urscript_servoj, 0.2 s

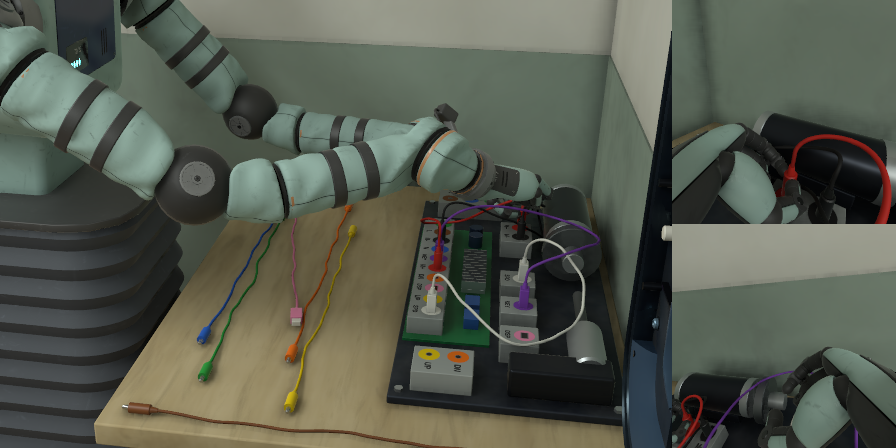R joints 56 10 -23 53 59 -46 57, 665 22 1000, 7 77 -63, 99 -10 -1, 11, tips 15 22 91, 15 56 92, 5 36 62. L joints 37 12 -7 59 6 -36 93, 686 203 899, 57 -52 -64, -70 -71 -5, 2, tips 16 -28 92, 16 -47 92, 6 -37 53. Torso joints 331. Base. Camera 615 -1199 1484, -15 90 -40, 99 16 1
servoj([0.9710, 0.1677, -0.4063, 0.9296, 1.0288, -0.8081, 0.9938]) # right
rq_move(219) # right
set_thumb([0.015, 0.022, 0.091]) # right
set_index([0.015, 0.056, 0.092]) # right
set_middle([0.005, 0.036, 0.062]) # right
servoj([0.6451, 0.2070, -0.1291, 1.0219, 0.1096, -0.6233, 1.6226]) # left
rq_move(248) # left
set_thumb([0.016, -0.028, 0.092]) # left
set_index([0.016, -0.047, 0.092]) # left
set_middle([0.006, -0.037, 0.053]) # left
set_torso([0.331])
set_base([0.000, 0.000, 0.0000])

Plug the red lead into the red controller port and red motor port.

servoj([0.9753, 0.1664, -0.4059, 0.9210, 1.0323, -0.8058, 0.9887]) # right
rq_move(220) # right
servoj([0.6514, 0.2005, -0.1293, 0.9889, 0.0914, -0.5990, 1.6254]) # left
rq_move(255) # left
set_thumb([0.019, -0.057, 0.067]) # left
set_index([0.023, -0.021, 0.066]) # left
set_middle([0.006, -0.038, 0.052]) # left
set_base([0.000, 0.000, -0.0002])
